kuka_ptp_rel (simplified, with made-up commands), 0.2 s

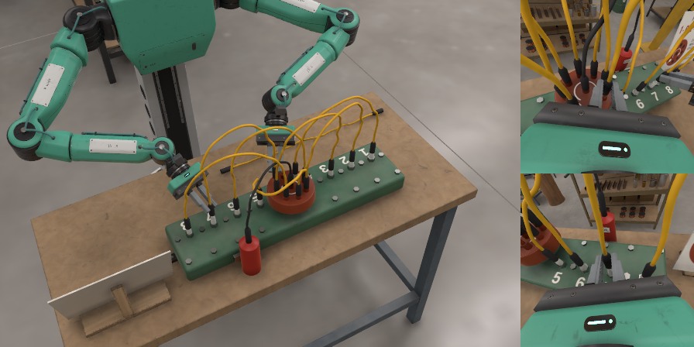R joints 67 43 -89 108 11 -49 75, 690 -119 141, 82 29 -49, 34 -94 0, 16. L joints 76 43 -91 108 26 -41 62, 695 90 196, 75 -43 -51, -50 -87 0, 16. Torso joints 728. Base. Camera 1676 -382 1320, -63 27 -72, 44 89 -5

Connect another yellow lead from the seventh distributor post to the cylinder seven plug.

R: PTP_REL {A1 -1.21, A2 -0.41, A3 0.14, A4 -1.03, A5 -1.26, A6 0.69, A7 0.34}
R: GRIP(0.0)
L: PTP_REL {A1 -1.22, A2 -0.19, A3 0.12, A4 -0.75, A5 -1.18, A6 0.66, A7 0.19}
L: GRIP(0.0)
